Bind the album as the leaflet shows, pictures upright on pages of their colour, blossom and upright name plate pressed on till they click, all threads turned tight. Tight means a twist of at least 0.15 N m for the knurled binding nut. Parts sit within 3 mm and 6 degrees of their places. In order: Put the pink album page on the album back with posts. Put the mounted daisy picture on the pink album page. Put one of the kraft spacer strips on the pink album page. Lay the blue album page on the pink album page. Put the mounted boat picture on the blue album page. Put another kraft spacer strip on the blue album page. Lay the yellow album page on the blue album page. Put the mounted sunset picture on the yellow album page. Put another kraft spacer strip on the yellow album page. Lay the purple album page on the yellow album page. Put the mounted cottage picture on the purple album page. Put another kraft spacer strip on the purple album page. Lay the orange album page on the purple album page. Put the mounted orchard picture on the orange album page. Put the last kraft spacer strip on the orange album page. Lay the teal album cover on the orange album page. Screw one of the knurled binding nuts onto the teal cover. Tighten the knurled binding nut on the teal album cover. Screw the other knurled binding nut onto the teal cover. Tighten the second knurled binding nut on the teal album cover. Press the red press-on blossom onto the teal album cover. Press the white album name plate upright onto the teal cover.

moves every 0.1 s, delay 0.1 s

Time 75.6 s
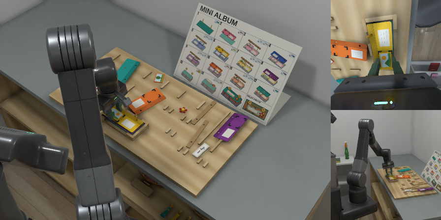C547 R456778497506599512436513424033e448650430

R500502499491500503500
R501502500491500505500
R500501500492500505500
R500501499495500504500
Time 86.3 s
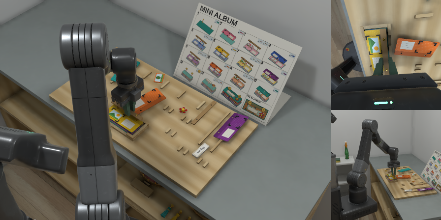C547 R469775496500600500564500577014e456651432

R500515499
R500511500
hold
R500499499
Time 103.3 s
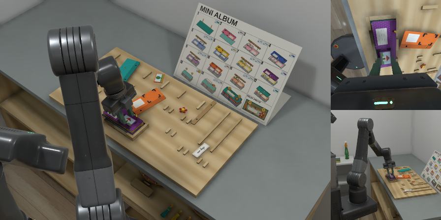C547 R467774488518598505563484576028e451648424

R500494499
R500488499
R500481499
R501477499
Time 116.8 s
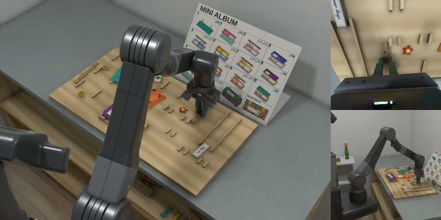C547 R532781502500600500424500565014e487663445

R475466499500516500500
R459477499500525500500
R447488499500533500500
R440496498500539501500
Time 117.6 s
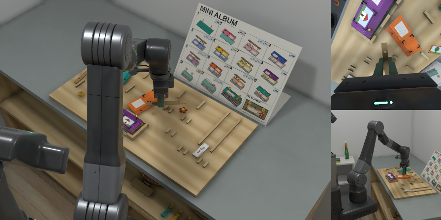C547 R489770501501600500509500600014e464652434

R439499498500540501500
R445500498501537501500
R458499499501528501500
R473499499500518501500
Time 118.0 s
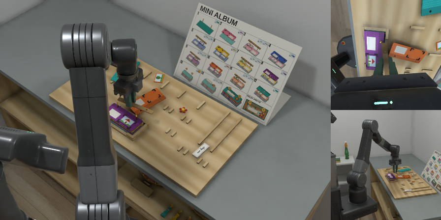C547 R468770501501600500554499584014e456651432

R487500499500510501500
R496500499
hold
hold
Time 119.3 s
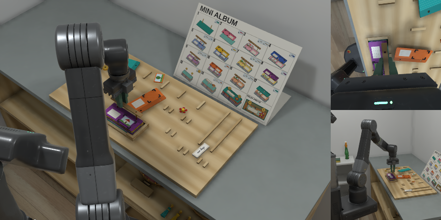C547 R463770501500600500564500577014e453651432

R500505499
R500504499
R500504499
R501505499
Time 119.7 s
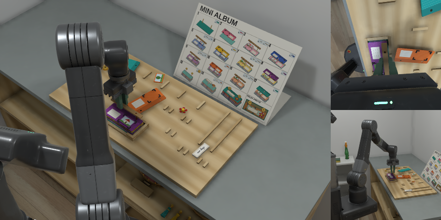C547 R463773501500600499564501577014e453652434

R501508499
R500511499
R500511499
R500507499
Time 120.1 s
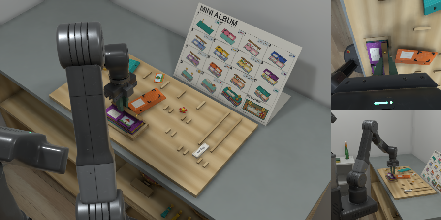C547 R463777501500600499564501577014e453653436

R500503499
hold
hold
hold
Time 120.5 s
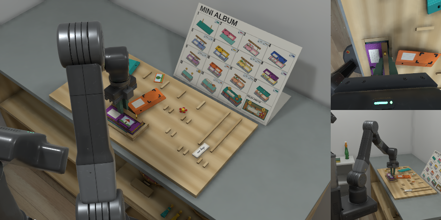C547 R463778501500600499564501577014e453654437

hold
R501499499500500500510
R501499499500500500508
hold
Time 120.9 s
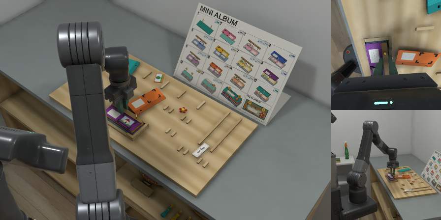C547 R463778501500600499564501577024e453654437

R500500499
hold
hold
hold
hold
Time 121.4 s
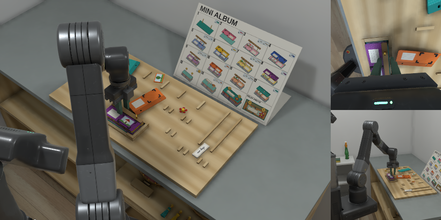C547 R463778501500600499564501577022e453654437

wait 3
R500497499
R501494499
R502489500501497500500
R504485502501492501540
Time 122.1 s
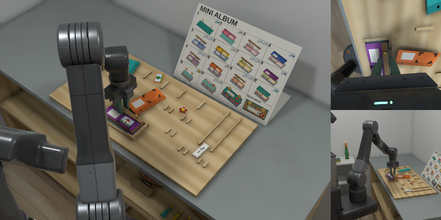C547 R463777501500600499564501577022e453653436

R509487506502481502540
R515493511503469503540
R520499515505460503540
R523503517507454503540
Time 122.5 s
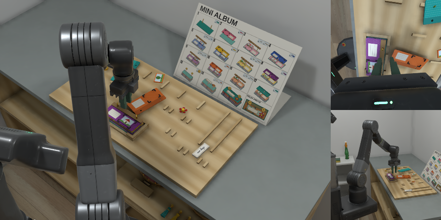C547 R468773505496600502534499594030e457653436

R524507517508451502527
R523510517509452501500
R521510516509457501500
R518509512508463500500
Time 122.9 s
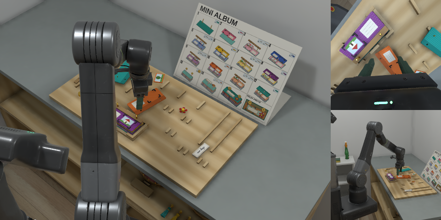C547 R476776512490599509473489596068e462656440

R512505508505475499500
R506502503503487499500
R501500501502495500500
hold
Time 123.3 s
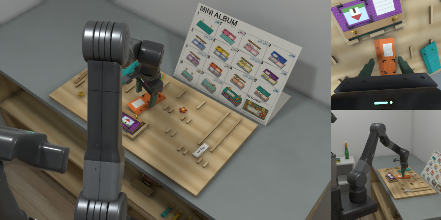C547 R482779516486598512439482577068e466658444

R500499499500500500500
hold
R500500499
R500504500
R499508500
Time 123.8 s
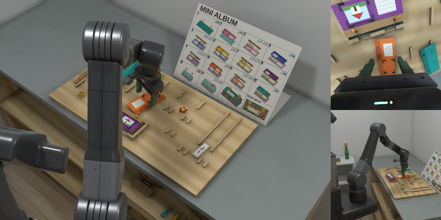C547 R482779516486598512438482576068e466659445

R499511501
R498511500
R499508500
R499505500
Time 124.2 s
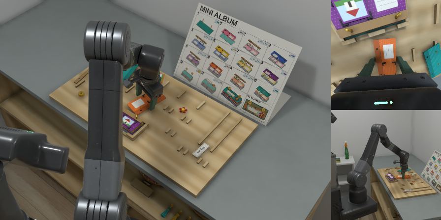C547 R481784517486598512438482577068e466661447

hold
hold
R500500499
R500500499500500500485
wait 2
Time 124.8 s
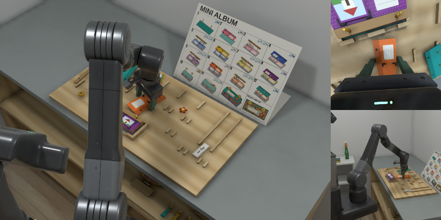C547 R481785517486598512438482577060e466661448

hold
hold
R500500499500500500492
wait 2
R499494498500497500500
R498487495500492499500
R494472490502481496500
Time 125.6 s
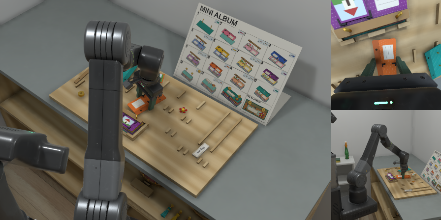C547 R481783516486598512436482574059e466660446

R490461484502470494500
R486463479502460493500
R485474477501454492500
R484487476501452493500
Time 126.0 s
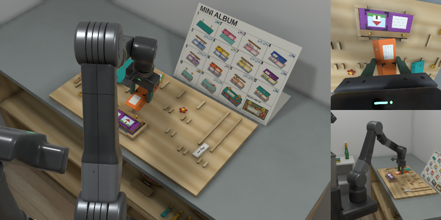C547 R477770511489599509411486543059e462653436

R484498476500452493500
R484504475500451494500
R484505476499452494500
R486504478499456495500
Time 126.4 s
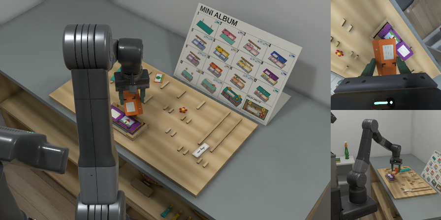C547 R469769499496600504407497464059e457649428

R488503481498462496500
R492501487498474498500
R496500493499486499500
hold
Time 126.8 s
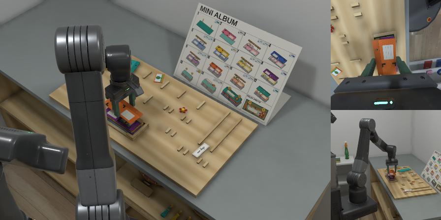C547 R465770493500600500434500425059e454648426

R500500498500499500500
hold
hold
R500502499500500501500
R500505499499500501500
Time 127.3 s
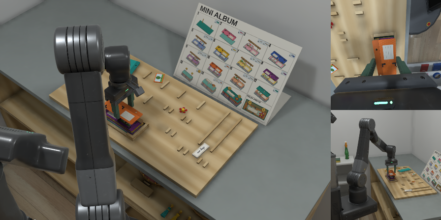C547 R465770492500600500436500423059e454648426

R500506499
R500505500
R500505499
R500505499
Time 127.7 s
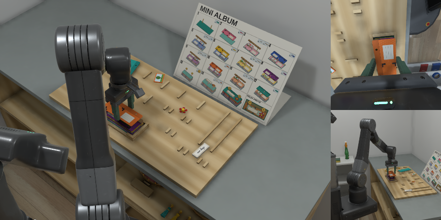C547 R464772492499600499436499423059e454649428

R500507499
R501509499
R501508499
R500506499
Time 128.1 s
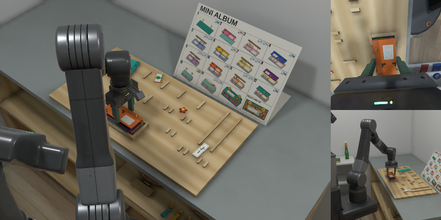C547 R465776492499600499436499423059e454650430

R500503499
hold
hold
hold
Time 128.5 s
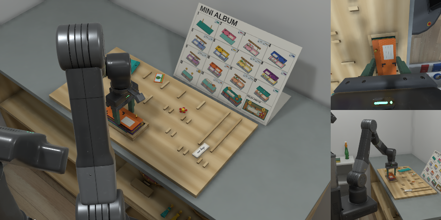C547 R464777492499600499436499423059e454650431

R500499499500500500510
R500499499500500500508
hold
hold
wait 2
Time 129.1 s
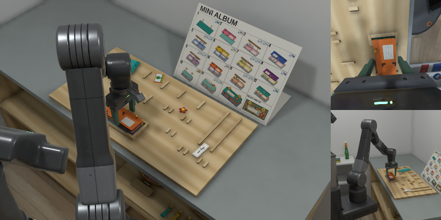C547 R464777492499600499436499423067e454650431

hold
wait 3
R500496499
R501492500
R502484503500502500500
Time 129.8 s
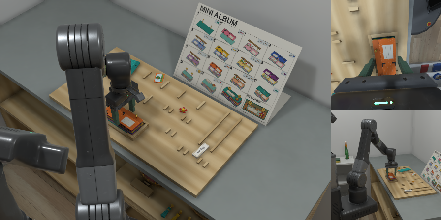C547 R464776492499600499436499423067e454650431

R505478508500505500500
R511481521500511500500
R518489535500518500475
R523499547500525499500
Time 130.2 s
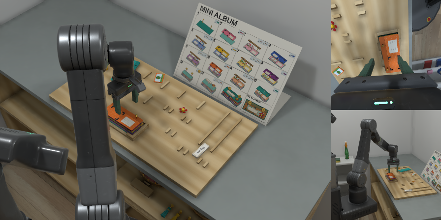C547 R469769501499600499424499435067e456651432

R527505553500528499500
R528511555500530500500
R529514555501530500500
R528516555501530499500
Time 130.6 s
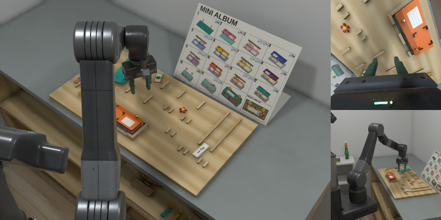C547 R481773525499600499404499473042e462663451

R528516554501529499500
R525515550501527499500
R522513543501523500500
R515508530501516500500
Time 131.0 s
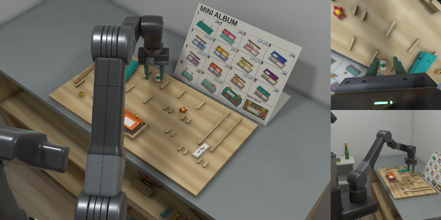C547 R492779546500600499401500513042e467680467

R509504516501509500500
R503500506
R501500501501501500500
hold
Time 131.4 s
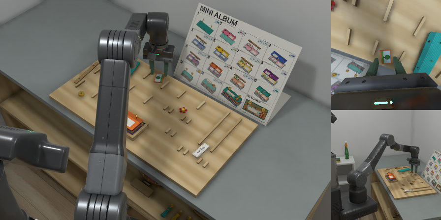C547 R494781551500600500402500521042e469684470

hold
R500503499
R500508499
R500510499
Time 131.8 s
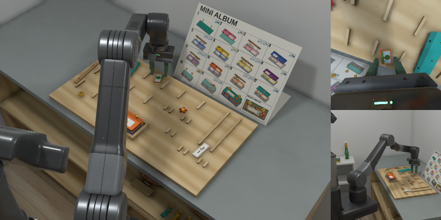C547 R494783551500600500402500521042e469685471

R500509499
R500508499
R500506499
hold
